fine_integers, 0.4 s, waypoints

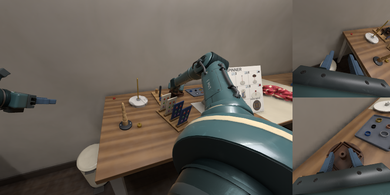R 455 -796 901, 30 -76 -57, -93 -37 1, 45. L 670 -24 1041, 40 -72 -57, -87 -49 0, 45. Base. Head -45 31. Camera 93 -64 1282, 61 -61 -51, -71 -70 0
45511,-79620,90100,19855,-13473,10284,4507,66962,-2374,104051,21009,-12255,10976,4493,0,0,0,-7895,5363

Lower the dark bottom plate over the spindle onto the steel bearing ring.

45432,-80137,88362,21140,-12194,10808,4507,66953,-2383,104053,20939,-12331,10984,4493,-9,-6,1,-7876,5366
